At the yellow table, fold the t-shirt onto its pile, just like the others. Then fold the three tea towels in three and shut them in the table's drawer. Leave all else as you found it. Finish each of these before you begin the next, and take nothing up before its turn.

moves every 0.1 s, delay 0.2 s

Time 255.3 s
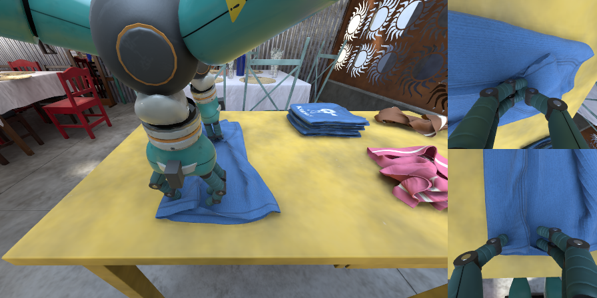C535 R486558296500598517600500500046t500468645i512531647m488531647e553468290 L494559359517592536497464593000t500500643i512500645m488499645e433483288 E500535

R500501485496500500500
R500501485496500500500
R500501486496500500500
R500501486496500500500
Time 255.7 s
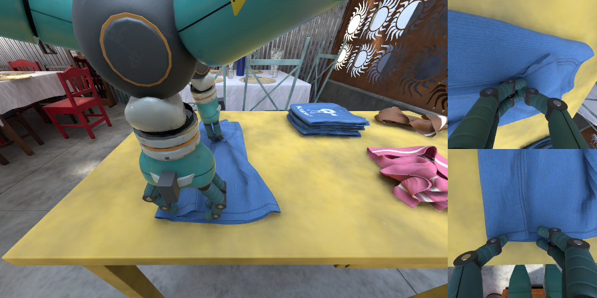C535 R486559289500599512600500500046t500468645i512531647m488531647e553469290 L494559359517592536497464593000t500500643i512500645m488499645e433483288 E500535

R500501486496500500500
R500501485496500500500
R500501486495500500500
R500499488494500500500
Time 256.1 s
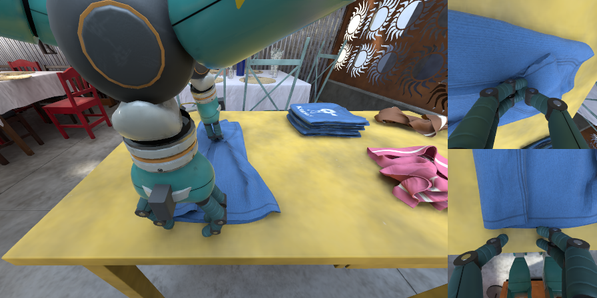C535 R486559282500600505600500500046t500468645i512531647m488531647e553470290 L494559359517592536497464593000t500500643i512500645m488499645e433483288 E500535

R501493494495500500500
R503488500
R504486502
R504486502e504486501
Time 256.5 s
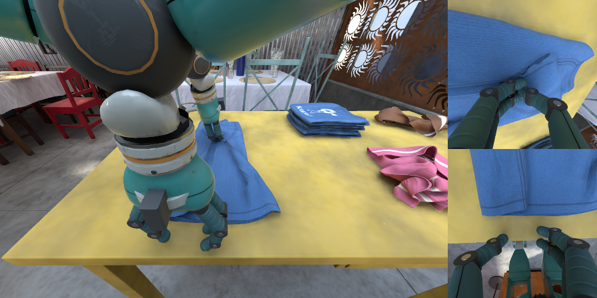C535 R487556279500600500600500500046t500468645i512531647m488531647e555470290 L494559359517592536497464593000t500500643i512500645m488499645e433483288 E500535

R504486502e504487501
R504487503
R503490502
R502493502
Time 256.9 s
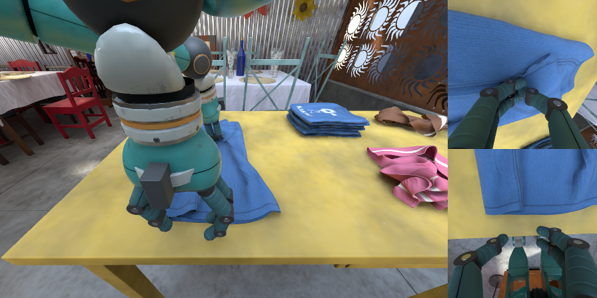C535 R488549280500600500600500500046t500468645i512531647m488531647e557464290 L494559359517592536497464593000t500500643i512500644m488499645e433483288 E500535

hold
hold
hold
hold
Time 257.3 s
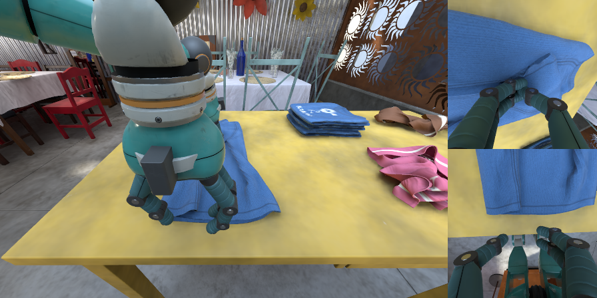C535 R489548280500600500600500500046t500468645i512531647m488531647e558463290 L494558359517592536497464593000t500500643i512500644m488499645e433483288 E500535

hold
R504500502500503500500t500504500i500496500m500496500
R508500503500507500500t500508500i500492500m500493500
R514500505500512500500t500507499i500495499m500495499
R519499508500515500500t500502500i500498500m500497500
R521499509500517500500t500505500i500495500m500495500
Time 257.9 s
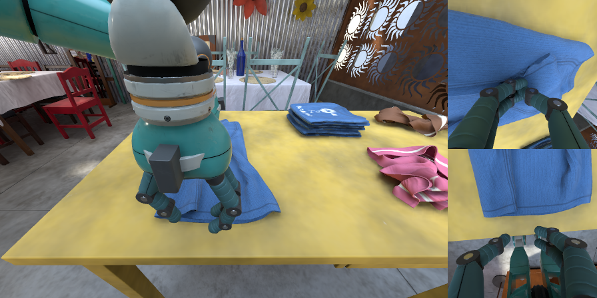C535 R492548282500600500599500489034t500474645i512526646m488526646e561463290 L494558359517592536497464593000t500500643i512500644m488499645e433483288 E500535

R521499509500519500500i500496500
R521500508499519500500i500495500m500496500
R521500508499519500500t500508497i500494498m500494498
R520500508500519499500t500501500i500498500m500499500
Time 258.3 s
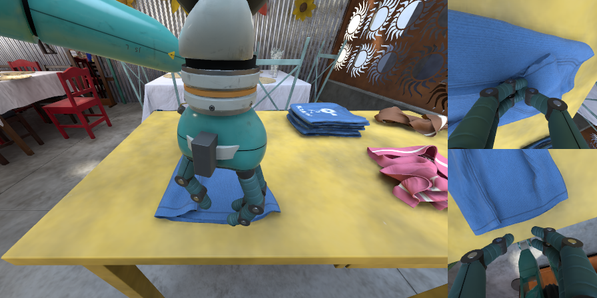C535 R502548285499600500592500460025t500479645i512521646m488521646e571462289 L494558359517592536497464593000t500500643i512500644m488499645e433483288 E500535

R519500508500519499500t500499501
R518500508500519500500
R517500507500519500500e516496495
R517500507499518500500t500499500e514496495
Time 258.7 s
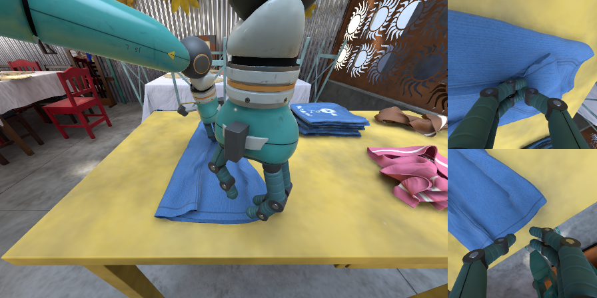C535 R510547289500600500576500435023t500480645i512520646m488520646e579462288 L494559359517592536497464593000t500500643i512500644m488499645e433483288 E500535

R516500508499518500500
R517501508500519500500
R517501508500519500500
R517502507500519500500
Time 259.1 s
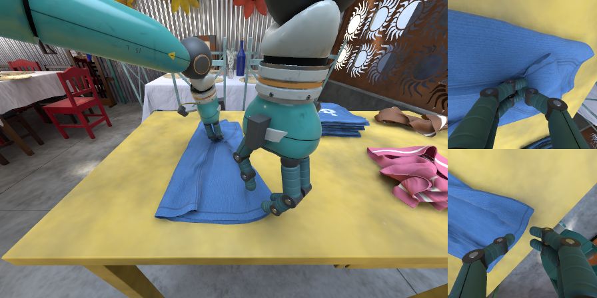C535 R517548291500600500558500419024t500479645i512520646m488520646e586461285 L494559359517592536497464593000t500500643i512500644m488499645e433483288 E500535

R517502508500519500500
R516503508499519500500
R514504508499519500500
R512505506500519499500
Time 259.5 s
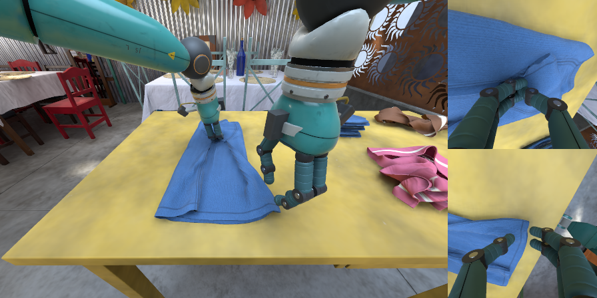C535 R524549294499600500532500405024t500479645i512520646m488520646e592462283 L494559359517592536497464593000t500500643i512500644m488499645e433483288 E500535

R509506505500518499500
R505510503500516500500
R502513503500512500500e499506501
R500515501500507500500e496506502
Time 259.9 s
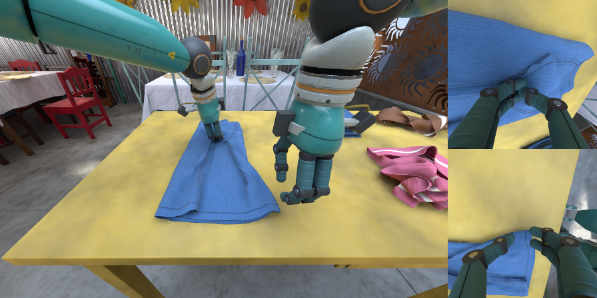C535 R528552296500600500504500400024t500479645i512520646m488520646e595464281 L494559359517592536497464593000t500500643i512500644m488499645e433483288 E500535

R498514501
R498509500
hold
hold
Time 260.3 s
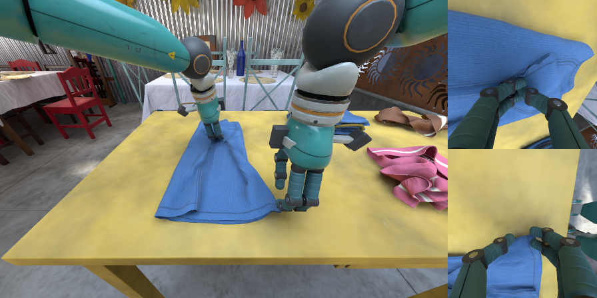C535 R528557297500600500500500400024t500479645i512520646m488520646e594466282 L494559359517592536497464593000t500500643i512500644m488499645e433483288 E500535

R500499500500497500500t500499500i500501500m500501500
R499498500500493500500
R498496500500489500500
R497495500500486500500
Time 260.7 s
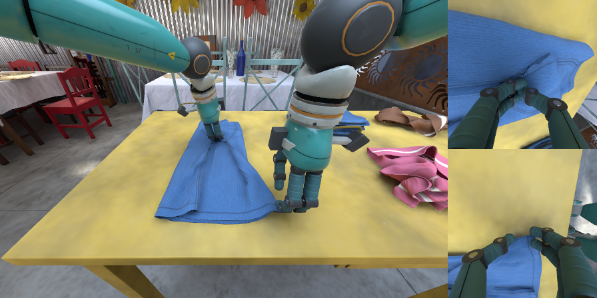C535 R528556296500600500507500400025t500478645i512520646m488521646e594466282 L494559359517592536497464593000t500500643i512500644m488499645e433483288 E500535

R496494500500483500500
R496494500500482500500
R496495499500482500500
R497496499500482500500
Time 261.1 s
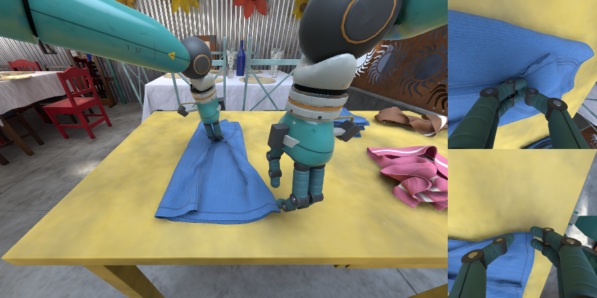C535 R526554296500600500531500405025t500478645i512521646m488521646e593464283 L494559359517592536497464593000t500500643i512500644m488499645e433483288 E500535

R497497500500482500500
R497498500500483500500
R497498500500483500500
R497498500501482500500e496495502
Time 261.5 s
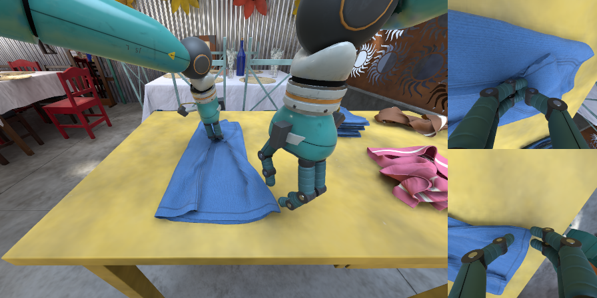C535 R525552296500600500553500415025t500478645i512521646m488521646e592464283 L494559359517592536497464593000t500500643i512500644m488499645e433483288 E500535

R497499500501482500500
R497500500500482500500
R497501500500482500500
R497501500500482500500
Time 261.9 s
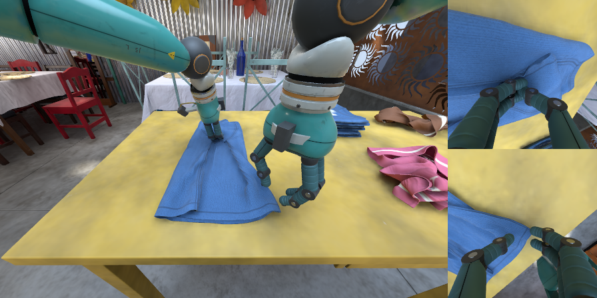C535 R523552296500600500576500435025t500478645i512521646m488521646e590462284 L494559359517592536497464593000t500500643i512500644m488499645e433483288 E500535

R497502500500483500500
R497502500500483500500
R497503500500482500500
R497504501500482500500
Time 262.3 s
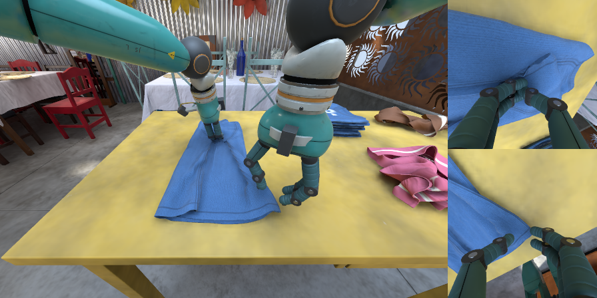C535 R522552296500600500589500454025t500478645i512521646m488521646e589463284 L494559359517592536497464593000t500500643i512500644m488499645e433483288 E500535

R498505501501482500500
R498505501501483500500
R498506500500483500500e495500502
R498506500500484500500
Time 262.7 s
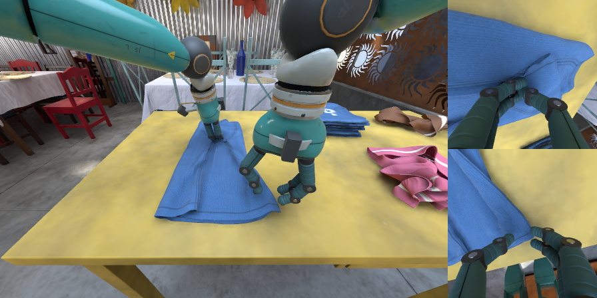C535 R521554296500600500598500480025t500478645i512521646m488521646e588464285 L494559359517592536497464593000t500500643i512500644m488499645e433483288 E500535

R498504500500488500500
R499503501500492500500
R500502501500496500500
hold
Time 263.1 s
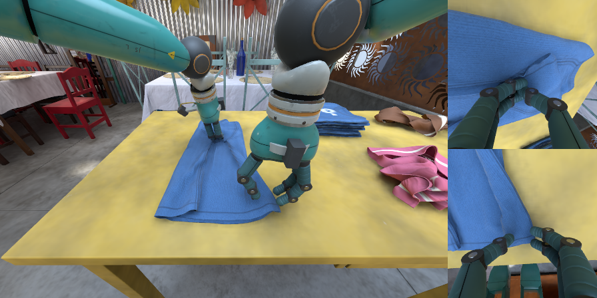C535 R520556296500600500600500499025t500478645i512521646m488521646e586464285 L494558359517592536497464593000t500500643i512500644m488499645e433483288 E500535

R500500500
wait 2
R500502501
R500505501
R500509500
R500510500
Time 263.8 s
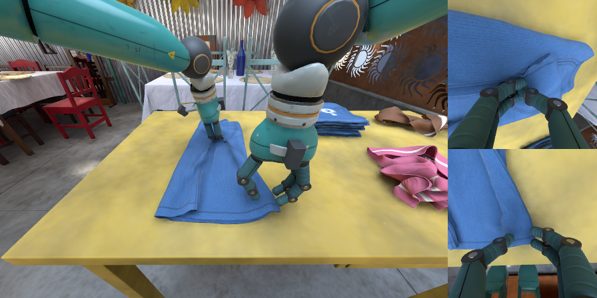C535 R520557296500600500600500500025t500478645i512521646m488521646e586464286 L494558359517592536497464593000t500500643i512500644m488499645e433483288 E500535

R500509500
R500506500
R500503500
hold
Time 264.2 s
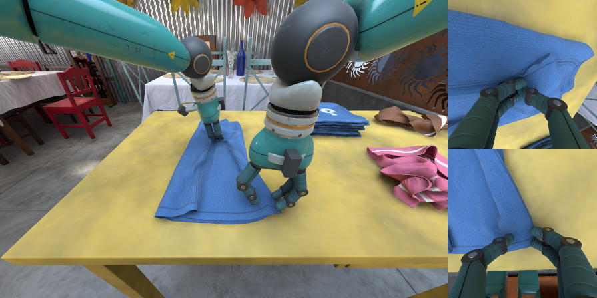C535 R520560296500600500600500500025t500478645i512520646m488520646e585467286 L494558359517592536497464593000t500500643i512500644m488499645e433483288 E500535

hold
R500503500t500505500i500496500m500496500
hold
Ri500496500
R500503500t500505500i500496500m500497500
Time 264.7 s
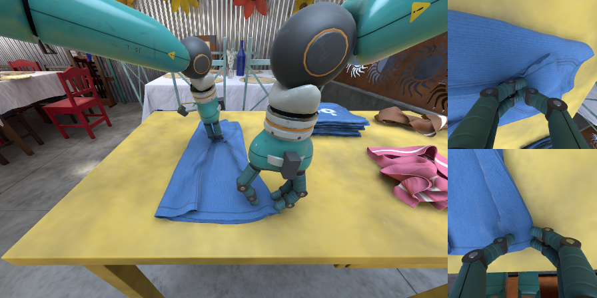C535 R520561296500600500600500500020t500481645i512518646m488518646e585467286 L494559359517592536497464593000t500500643i512500644m488499645e433483288 E500535

Ri500496501m500497501
Rt500504500i500496500m500497501
Rt500504500i500496500m500497500
Rt500504500i500495500m500496500
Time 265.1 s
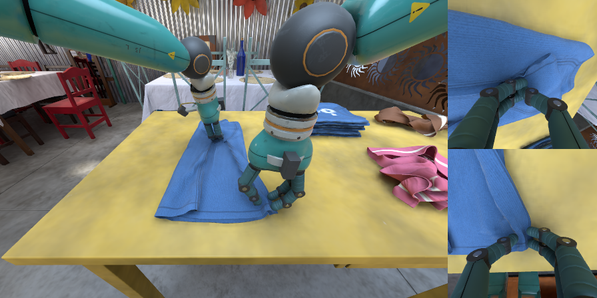C535 R520561296500600500600500500010t500486645i512513646m488514646e585467286 L494559359517592536497464593000t500500643i512500644m488499645e433483288 E500535

Rt500504500m500496500
Rt500504500i500496500
Rt500504500i500495500m500496500
Rt500504500
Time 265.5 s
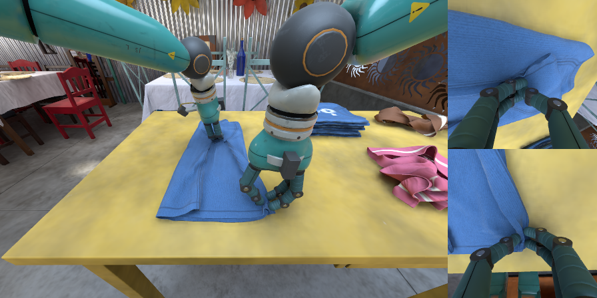C535 R520560296500600500600500500002t500490645i512509646m488510646e585467286 L494559359517592536497464593000t500500643i512501644m488499645e433483288 E500535

Rt500504500i500495500m500496500
Rt500499500i500495500m500496501
Ri500494500
Ri500494500m500494500
Ri500495499m500494499
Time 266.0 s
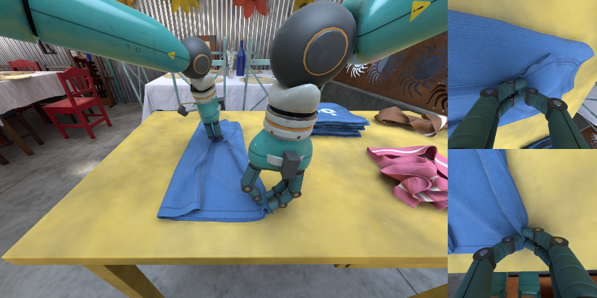C535 R520560296500600500600500500000t500490646i512506647m488507647e585467286 L494559359517592536497464593000t500500643i512500644m488499645e433483288 E500535

R499502500t500502499i500497499m500498499
R499499499499500498500t500512495i500491495m500492496
R498493499500500497500t500521489i500484491m500486492
R498488500500500496500t500526485i500480488m500481489
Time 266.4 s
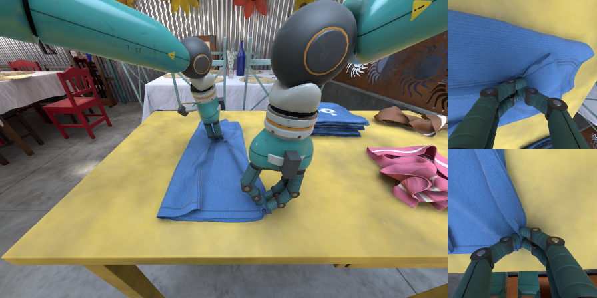C535 R520560296501600500600499500000t500489646i512503647m488504647e585466286 L493559359517592536497464593000t500500643i512501644m488499645e433483288 E500535

R496487500500500495500m500482490
R495488499500500493500
R491490499500500490500
R488492500499500487500
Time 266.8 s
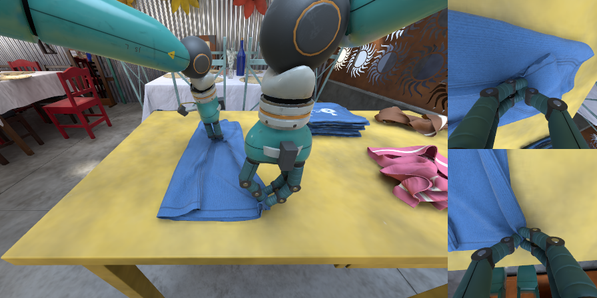C535 R519555296509600500600491500000t500490645i512502646m488503646e580463287 L493558359516592536497464593000t500500643i512500644m488499645e433483288 E500535

R486495499499500487500
R485498499500500487500
R485501499500500487500
R486503499500500487500
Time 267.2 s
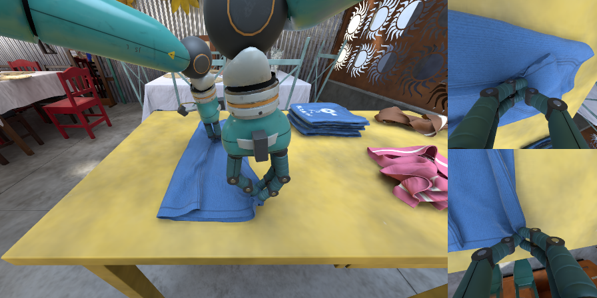C535 R514552295528596500596472500000t500491645i512502646m488502645e564462290 L494558359517592536497464593000t500500643i512500644m488499645e433483288 E500535

R487505499500500487500
R488507499500500488500
R491507499500499492500
R494506499500499495500
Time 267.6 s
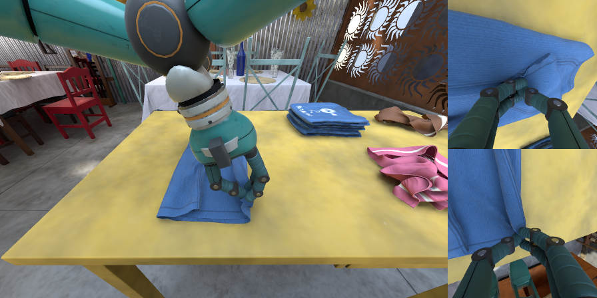C535 R508553295546589500589454499000t500491645i512502646m488502645e547465290 L494558359517592536497464593000t500500643i512500644m488499645e433483288 E500535

R498503500500500497500
hold
hold
hold
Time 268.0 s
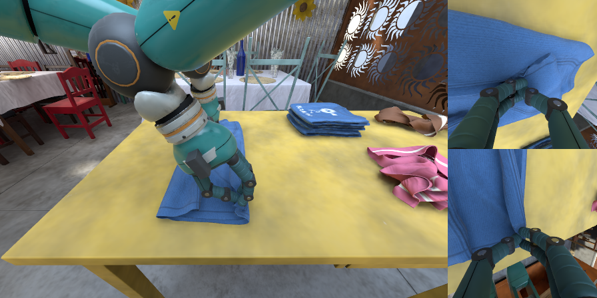C535 R507555295550587500587450500000t500491645i512502646m488502645e542467289 L494558359517592536497464593000t500500643i512500644m488499645e433483288 E500535

hold
R499501500500500502500t500522488i500484491m500486492
R499501499500500503500t500510494i500496496m500498497
R498501499500500505500t500496499i500510499m500510500
R496501499500500507500t500491501i500515501m500515502
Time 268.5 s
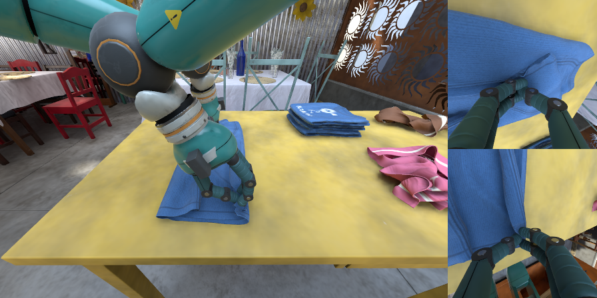C535 R507555295547588500588453500000t500491644i512503646m488503645e543467289 L494559359517592536497464593000t500500643i512501644m488499645e433483288 E500535

R495501499500500509500t500489502i500515501m500515502
R495502499499500511500t500493501i500509501m500509501
R495502499499500511500t500498500i500503500m500503500
R495502499500500511500
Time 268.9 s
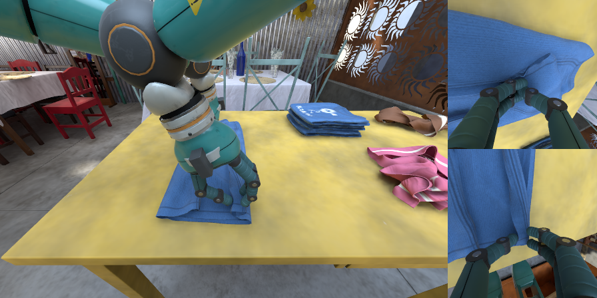C535 R505556294536593500593464500019t500481646i512517646m488517646e549466290 L494558359517592536497464593000t500500643i512501644m488499645e433483288 E500535

R493502499500500511500i500499500m500499500
R493502499500500511500
R491502499500500509500
R489501499500500507500e503500500
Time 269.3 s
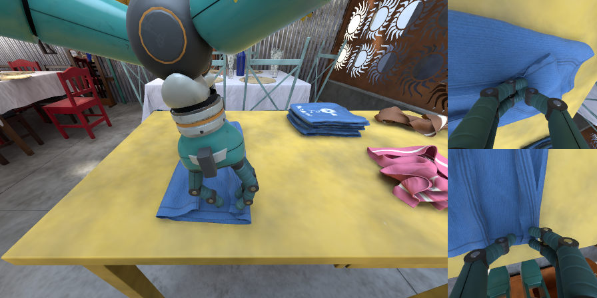C535 R502557293521598500598479500019t500481645i512517646m488517646e557467290 L494559359517592536497464593000t500500643i512501644m488499645e433483288 E500535

R487501499500500505500
R487501499500500504500
R487501499500500504500
R487501500500500504500
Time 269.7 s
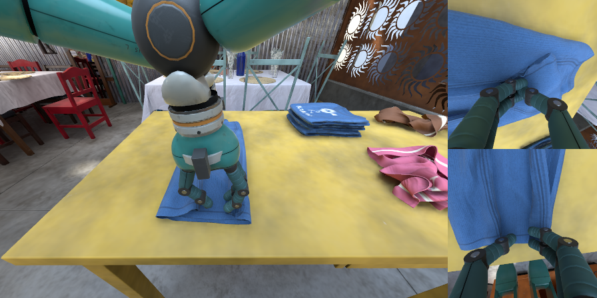C535 R495557293511599500599489500018t500481645i512517646m488517646e556467290 L494559359517592536497464593000t500500643i512501644m488499645e433483288 E500535

R487501501500500505500
R488500501500501506500
R493495502500502505500
R498491502500504503500
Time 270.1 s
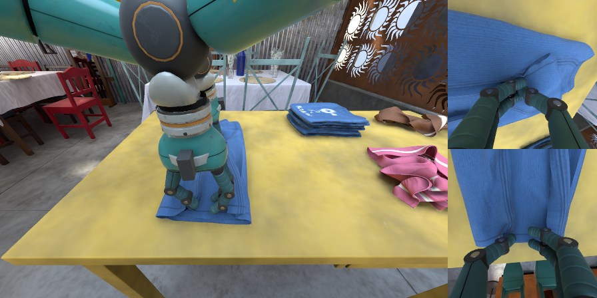C535 R490557293504600500600496499018t500481645i512517646m488517646e556469290 L494559359517592536497464593000t500500643i512501644m488499645e433483288 E500535

R500488502500504502500
R500487502500503501500
R501487502500502501500
R501487502500502501500
